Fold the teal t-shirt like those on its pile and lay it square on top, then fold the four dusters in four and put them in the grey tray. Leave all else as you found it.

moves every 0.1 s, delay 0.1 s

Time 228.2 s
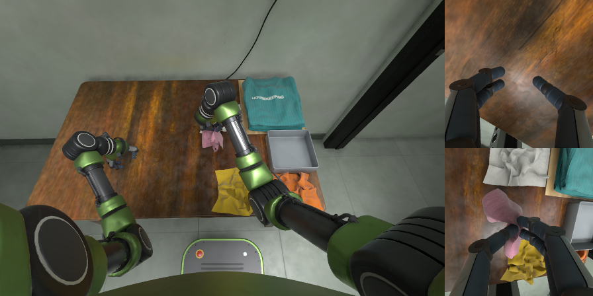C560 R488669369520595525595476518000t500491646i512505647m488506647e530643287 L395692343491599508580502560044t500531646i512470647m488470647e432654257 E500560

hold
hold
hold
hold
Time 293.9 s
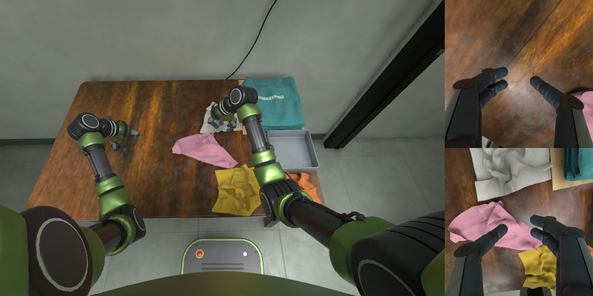C560 R497681378501599514599500489034t500475645i512525646m488525646e539644287 L397688362491599512580500560033t500525645i512475646m488475647e427651270 E500560

R515508482498514500500t500504499i500497499m500497499 L540494509499497500500t500495499i500503499m500504499
R516509479498516500500t500500501i500499501m500499501 L547494511499497499500t500500501i500501501m500501500
R515511478497516501500t500503500i500498500m500498500 L551495512499497499500t500497500i500502500m500503500
R513513478497517501500t500499501i500500501m500500501 L554496513499497499500t500501501i500500501m500500501
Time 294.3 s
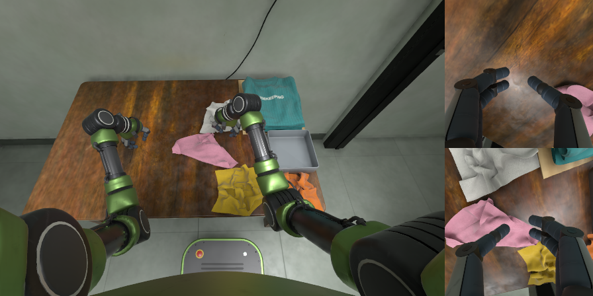C560 R501683373503599512597500475029t500477645i512523646m488523646e540647282 L408687365491599510578501562029t500523645i512477646m488478646e430651270 E500560

R511514478497516501500 L555497513499496499500
R508515478497517501500 L556498512499496498500m500499500
R506516477497516501500t500499500 L556498511499496498500t500501500
R504517476497517502500 L555499511499496498500
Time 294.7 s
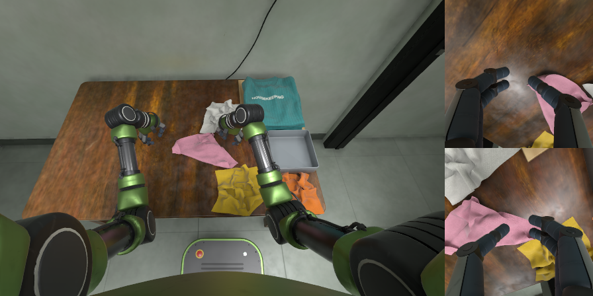C560 R504688366504600508591500458030t500476646i512524647m488523647e542650274 L425687369492599508576501565029t500523646i512477647m488478647e434651271 E500560

R503518477497516502500 L555500511498496498500
R502520477496516502500 L554502511498496498500
R501521478496515501500 L555505510498496498500
R501520480496514501500 L554508510498496498500
